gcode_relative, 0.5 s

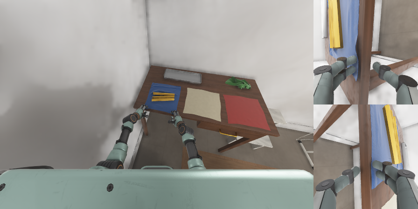R 548 -130 793, 80 23 -56, 60 -14 79, 28, tips 0 -20 145, 12 21 146, -12 28 147. L 601 97 791, 72 -35 -61, -60 13 -79, 32, tips 0 23 145, 12 -26 146, -12 -29 147. Base. Head 0 55. Camera 124 0 1558, 57 0 -82, 0 -100 0

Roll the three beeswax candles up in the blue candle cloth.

T1 G91 G1 X-3.3 Y1.2 Z3.9 A-0.2 B-2.4 C0.4 S12.6
T1 M100 (thumb) 0.0 5.5 -1.4
T1 M100 (index) 0.0 -4.6 -1.2
T1 M100 (middle) 0.0 -4.2 -0.9
T2 G91 G1 X-2.0 Y-0.3 Z3.2 A-0.2 B-1.8 C0.3 S13.4
T2 M100 (thumb) 0.0 -2.5 0.1
T2 M100 (index) 0.0 3.3 0.2
T2 M100 (middle) 0.0 3.5 0.2
